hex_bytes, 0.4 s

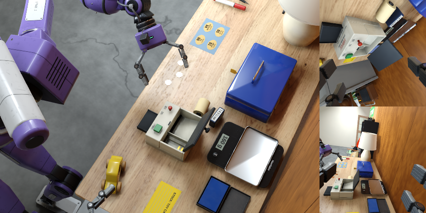R -47 1052 339, 63 7 77, 77 4 -63, 128. L 32 1293 853, 39 61 -69, 92 -26 28, 128. Camera 1470, 1 87 50, 100 -1 0

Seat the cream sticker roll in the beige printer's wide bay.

8008008008008008000009238E0A93968CABC11000
